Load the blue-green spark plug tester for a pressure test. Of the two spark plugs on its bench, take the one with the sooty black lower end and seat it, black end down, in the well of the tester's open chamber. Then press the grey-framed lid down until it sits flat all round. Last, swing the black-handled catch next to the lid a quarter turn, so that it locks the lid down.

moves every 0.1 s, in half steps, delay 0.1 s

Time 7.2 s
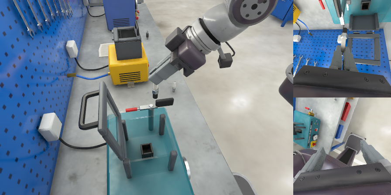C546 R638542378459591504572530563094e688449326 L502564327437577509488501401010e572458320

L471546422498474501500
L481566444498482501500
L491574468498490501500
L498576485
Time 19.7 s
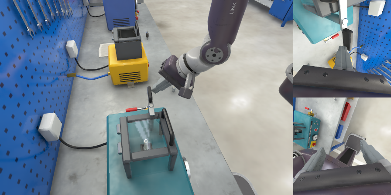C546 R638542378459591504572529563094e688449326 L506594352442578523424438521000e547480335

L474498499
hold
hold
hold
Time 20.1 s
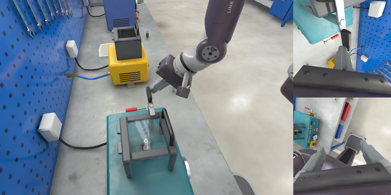C546 R639542378459591504572530563094e688449326 L504594352443579522423439520000e546480335

hold
hold
L507492500502502503500
L532482503502506503500
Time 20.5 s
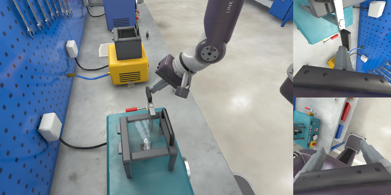C546 R639542378459591504572530563094e688449326 L504594352443579523423439520000e546480335

L550458499500508504500
L564440495499506503540
L561424493500504500540
L548418491500504500540
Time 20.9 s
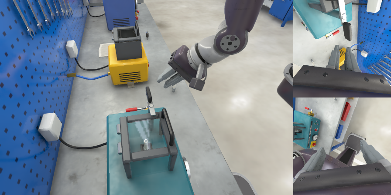C546 R637542378459591504572529563094e687449326 L514584352442578526426437523033e555473333

L532432491500502500540
L518452492502500499536
L509476495
L502492499499500498500
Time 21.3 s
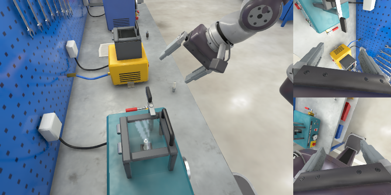C546 R639542378459591504572529563094e688449326 L520571350442577527426437523094e571461326

hold
hold
hold
hold
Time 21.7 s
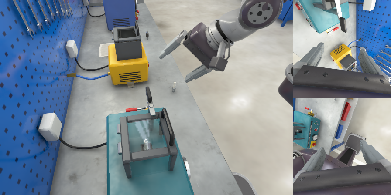C546 R638542378459591504572529563094e688449326 L520571350443578526426438524094e573460326

hold
hold
hold
hold
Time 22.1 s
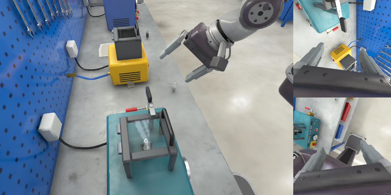C546 R638542378459591504572529563094e688449326 L520571350443578527426438524094e573460326

hold
hold
hold
hold
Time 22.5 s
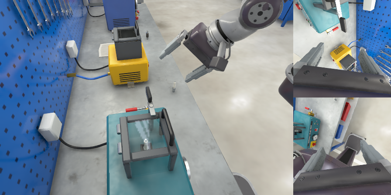C546 R638542378459591504572529563094e688449326 L520571350443578527426438524094e573460326

done
